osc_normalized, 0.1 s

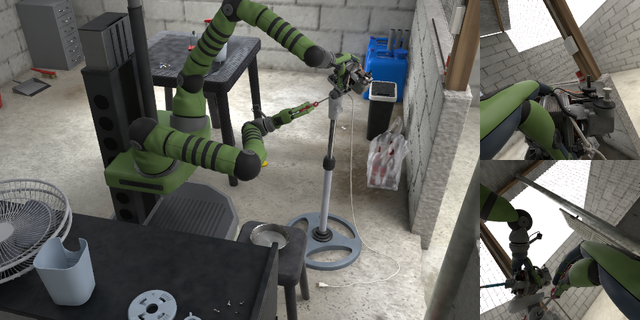R 594 146 860, 70 69 18, 58 -70 42, 9, tips 7 34 147, 22 48 141, 6 68 143. L 744 260 939, 29 38 -88, -45 -76 -47, 83, tips 15 8 144, 23 -95 143, 6 -86 143. Camera 788 -1491 1712, -23 79 -56, 96 26 -3

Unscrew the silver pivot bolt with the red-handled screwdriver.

[0.000, 0.000, -0.005, -0.014, -0.034, -0.002, 1.00, 0.000, 0.000, 0.000, 0.000, 0.000, 0.000, 0.000, 0.000, 0.000, 0.000, 0.000, 0.000, 0.000, 0.000, 0.000, -0.15, 0.000, 0.000, 0.000, 0.000, 0.000, 0.000, 0.000, 0.000, 0.000]
